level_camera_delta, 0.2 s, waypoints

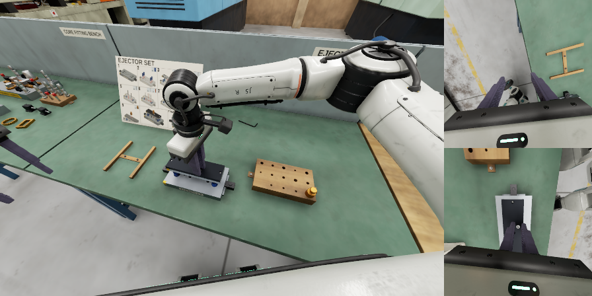R -73 396 261, 0 100 0, -42 0 -91, 17. L -474 324 173, 0 100 0, 39 0 92, 72. Base. Head -7 49. Camera 495, 0 75 66, 100 0 0

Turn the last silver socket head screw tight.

R500500500500496500485 L500500500 B500500500
